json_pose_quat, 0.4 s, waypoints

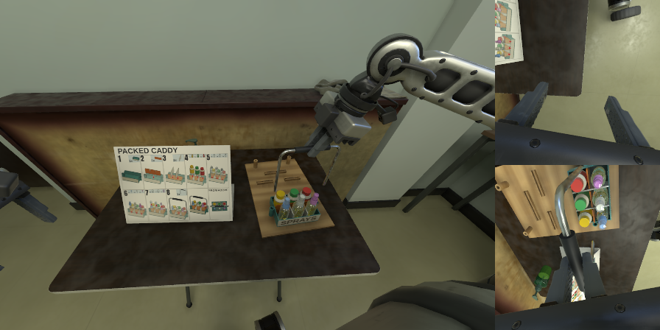R 385 -288 284, 26 23 -94, -96 17 -22, 14. L 370 301 241, 0 0 -100, -90 44 0, 75. Base. Head -19 41. Camera 120 -27 525, 71 -25 -66, -33 -95 0
{"right": {"position": [0.385, -0.288, 0.284], "rotation": [0.175, -0.645, 0.744, 0.003], "gripper": 0.014}, "left": {"position": [0.370, 0.301, 0.241], "rotation": [0.001, 0.529, -0.848, -0.001], "gripper": 0.075}, "base": [0.000, 0.000, 0.000], "head": [-0.332, 0.721]}

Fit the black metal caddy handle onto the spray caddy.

{"right": {"position": [0.384, -0.290, 0.249], "rotation": [0.179, -0.643, 0.744, 0.011], "gripper": 0.000}}
